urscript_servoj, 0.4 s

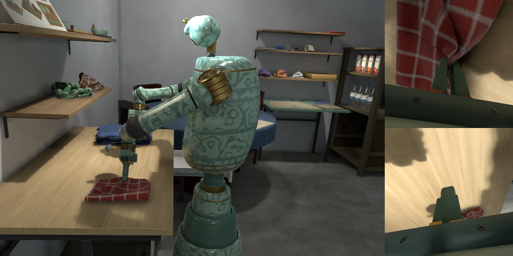R joints 40 64 -49 113 109 -90 -25, 395 -273 946, 2 35 -94, -100 0 -2, 0. L joints 65 1 -101 72 104 -130 126, 399 72 832, 0 54 -84, 1 -84 -54, 7. Torso joints 391. Base. Camera 162 1264 1397, -4 -96 -26, -100 3 5
servoj([0.7028, 1.1198, -0.8468, 1.9726, 1.8989, -1.5702, -0.4312]) # right
rq_move(255) # right
servoj([1.1348, 0.0191, -1.7604, 1.2596, 1.8237, -2.2705, 2.2069]) # left
rq_move(239) # left
set_torso([0.391])
set_base([0.000, 0.000, 0.0000])

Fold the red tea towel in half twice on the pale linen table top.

servoj([0.7031, 1.1195, -0.8471, 1.9733, 1.8982, -1.5706, -0.4301]) # right
servoj([1.1284, 0.0534, -1.7354, 1.3051, 1.7891, -2.2308, 2.1826]) # left
rq_move(206) # left
